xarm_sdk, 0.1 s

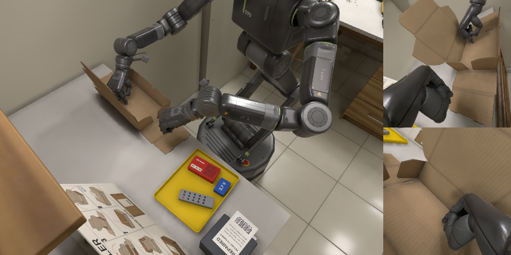R 607 -135 845, 2 21 -98, 86 50 13, 0, tips 21 44 80, 17 51 125, 6 43 74, -10 40 66, -22 39 60. L 545 133 915, 10 -9 -99, -76 64 -13, 0, tips 21 -44 81, 18 -47 124, 6 -43 74, -10 -40 66, -22 -39 60. Base. Camera 786 615 1664, -33 -48 -81, -83 56 1
right.set_servo_cartesian([607.3, -135.1, 844.9, 172.5, -9.7, 121.7])
right.set_gripper_position(0)
right.move_thumb(21.0, 44.2, 80.5)
right.move_index(16.7, 50.7, 125.3)
right.move_middle(6.2, 43.4, 74.1)
right.move_ring(-10.1, 39.7, 66.5)
right.move_little(-22.2, 38.7, 59.6)
left.set_servo_cartesian([545.1, 132.6, 915.4, -172.3, -0.3, -130.3])
left.set_gripper_position(0)
left.move_thumb(20.8, -44.2, 80.5)
left.move_index(17.6, -46.6, 124.1)
left.move_middle(5.7, -43.3, 74.0)
left.move_ring(-10.0, -39.9, 66.2)
left.move_little(-22.2, -38.9, 59.6)
base.move(0.0, 0.0, 0.0)

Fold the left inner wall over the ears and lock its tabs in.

right.set_servo_cartesian([601.7, -135.5, 831.9, 174.0, -10.0, 121.6])
right.move_thumb(21.0, 44.3, 80.5)
right.move_index(16.6, 50.3, 124.4)
right.move_middle(6.6, 44.0, 74.0)
right.move_ring(-10.1, 39.7, 66.4)
right.move_little(-21.9, 38.9, 59.8)
left.set_servo_cartesian([598.9, 141.7, 895.1, -172.1, 0.1, -130.4])
left.move_thumb(21.1, -44.2, 80.6)
left.move_index(17.4, -47.6, 125.0)
left.move_middle(5.7, -43.3, 73.9)
left.move_ring(-10.1, -40.1, 65.8)
left.move_little(-22.0, -38.8, 60.0)
base.move(0.0, 0.1, 0.0)
